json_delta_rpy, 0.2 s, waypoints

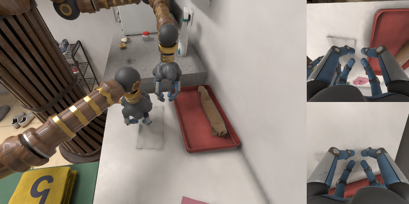R 612 -89 870, -6 21 -98, 47 87 15, 34, tips 0 -27 179, 26 0 179, 0 26 179, -27 0 179. L 702 42 911, 6 -25 -97, 36 91 -21, 34, tips 0 27 179, 26 0 179, 0 -27 179, -26 0 179. Base. Camera 834 -444 1419, -26 62 -74, 94 33 -5

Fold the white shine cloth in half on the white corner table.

{"right": {"position": {"x": -1.1, "y": 0.1, "z": -1.6}, "thumb": {"thumb_x": 0.0, "thumb_y": -0.6, "thumb_z": 0.5}, "index": {"index_x": 0.4, "index_y": 0.0, "index_z": 0.2}, "middle": {"middle_x": 0.0, "middle_y": -0.1, "middle_z": 0.0}, "ring": {"ring_x": -0.4, "ring_y": 0.0, "ring_z": 0.2}}, "left": {"position": {"x": 0.1, "y": 0.4, "z": 1.6}, "rotation": {"roll": 0.6, "pitch": -0.2, "yaw": -3.7}, "grip": 0.17, "thumb": {"thumb_x": 0.0, "thumb_y": 0.4, "thumb_z": 0.3}, "index": {"index_x": 0.3, "index_y": 0.0, "index_z": 0.1}, "middle": {"middle_x": 0.0, "middle_y": 0.4, "middle_z": 0.2}, "ring": {"ring_x": -0.3, "ring_y": 0.0, "ring_z": 0.2}}}
